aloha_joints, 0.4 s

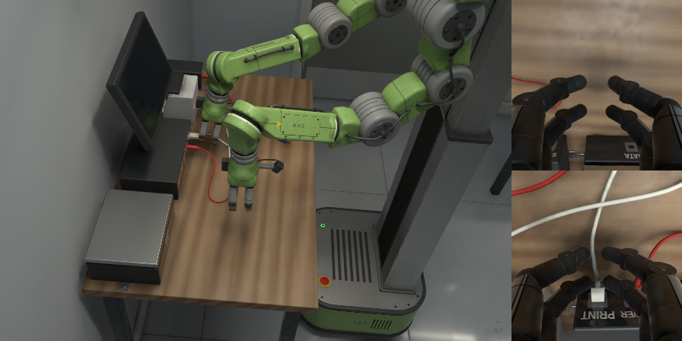R joints -28 16 38 32 23 -91 -35, 571 37 37, 17 0 -98, -1 100 0, 11, tips 19 -14 146, 18 13 145, -18 14 145, -18 -13 145. L joints 19 -17 58 65 50 -134 -59, 452 329 112, 0 0 -100, -1 100 0, 22, tips 18 19 147, 18 -19 146, -18 -19 146, -18 19 146. Torso joints 793. Base. Camera 419 1145 1086, 0 -69 -73, -100 -7 6
[0.337, -0.298, 1.016, 1.131, 0.865, -2.339, -1.032, 0.17, 0.018, 0.019, 0.147, 0.018, -0.019, 0.146, -0.018, -0.019, 0.146, -0.018, 0.019, 0.146, -0.482, 0.272, 0.662, 0.558, 0.393, -1.591, -0.615, 0.08, 0.019, -0.014, 0.146, 0.018, 0.013, 0.145, -0.018, 0.014, 0.145, -0.018, -0.013, 0.145, 0.793, 0.000, 0.000, 0.000]

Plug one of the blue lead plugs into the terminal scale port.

[0.338, -0.299, 1.016, 1.132, 0.865, -2.339, -1.033, 0.17, 0.018, 0.019, 0.147, 0.018, -0.019, 0.146, -0.018, -0.019, 0.146, -0.018, 0.018, 0.146, -0.482, 0.239, 0.725, 0.577, 0.421, -1.658, -0.591, 0.27, 0.019, -0.024, 0.147, 0.018, 0.025, 0.146, -0.018, 0.025, 0.147, -0.018, -0.025, 0.146, 0.793, 0.000, 0.000, 0.000]
